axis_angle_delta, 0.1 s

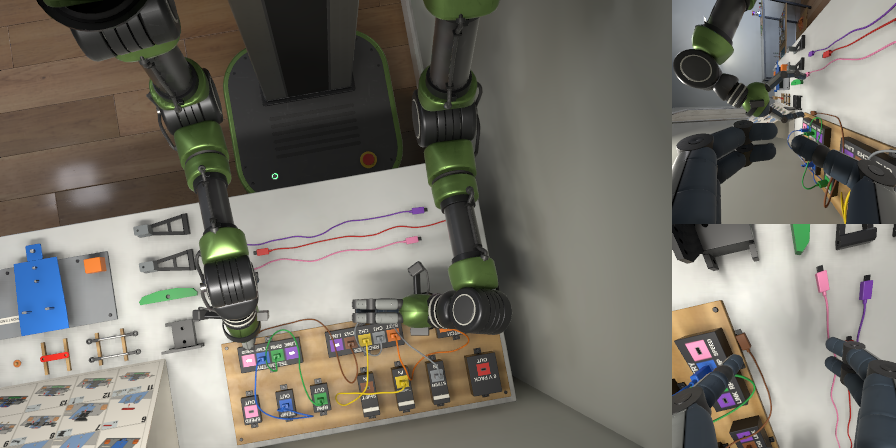R 491 -188 60, -8 2 -100, -99 12 8, 90, tips 0 -55 146, 12 53 146, -12 53 146. L 525 3 156, -16 -95 -26, 9 25 -97, 13, tips 0 16 129, 12 -15 130, -12 -14 130. Base. Camera 461 -22 1401, -7 2 -100, 17 98 0

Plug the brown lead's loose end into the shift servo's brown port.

right position: 0.2 -0.2 -1.2; rotation: -0.08 -0.62 -0.78 0.3; gripper: 9.0; thumb: 0.0 0.0 0.0; index: 0.0 0.0 0.0; middle: 0.0 0.0 0.0
left position: 0.0 0.0 0.0; gripper: 1.4; thumb: 0.0 0.0 0.0; index: 0.0 0.0 0.0; middle: 0.0 -0.1 0.0
base: 0.0 0.0 0.0
